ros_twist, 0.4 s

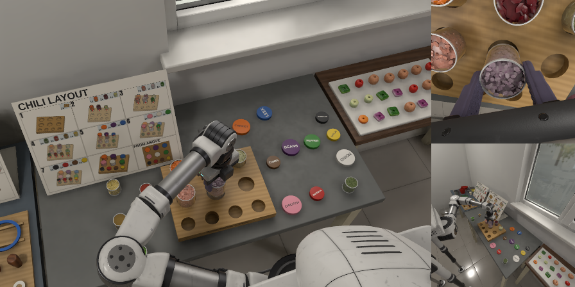R 627 26 99, 0 0 -100, 38 -93 0, 52. Base. Camera 109 241 1165, 50 -20 -84, -33 -94 3

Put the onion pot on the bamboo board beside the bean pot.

twist: {linear: {x: 0.000, y: 0.000, z: -0.056}, angular: {x: 0.00, y: 0.00, z: 0.00}}
gripper: {position: 0.042}
cmd_vel: {linear: {x: 0.000, y: 0.000}, angular: {z: 0.000}}
